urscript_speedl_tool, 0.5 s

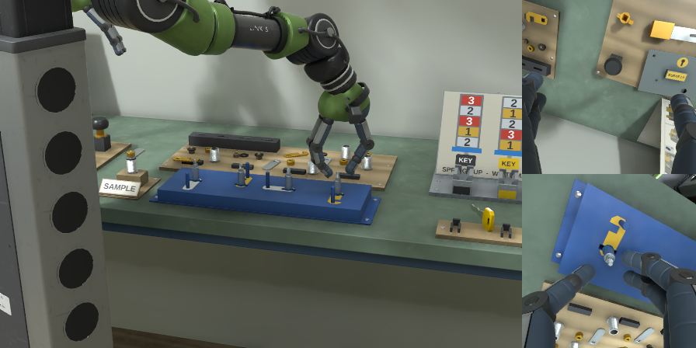R 130 482 1306, -7 100 -2, -97 -7 -24, 28, tips 0 -23 146, 12 22 147, -12 22 147. L -368 337 1613, 14 99 -2, -98 15 10, 126, tips 0 75 145, 12 -74 147, -12 -74 147. Base. Camera 552, -1 35 94, 100 1 0

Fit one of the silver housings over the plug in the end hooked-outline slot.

speedl(in_tool([-0.200, -0.007, 0.010, 0.02, 0.01, -0.11]), a=5) # right
rq_move(196) # right
set_thumb([0.000, 0.000, 0.000]) # right
set_index([0.000, 0.000, 0.000]) # right
set_middle([0.000, 0.000, 0.000]) # right
speedl(in_tool([0.000, 0.000, 0.000, 0.00, 0.00, 0.00]), a=5) # left
rq_move(0) # left
set_thumb([0.000, 0.000, 0.000]) # left
set_index([0.000, 0.000, 0.000]) # left
set_middle([0.000, 0.000, 0.000]) # left
set_base([0.000, 0.000, 0.000])
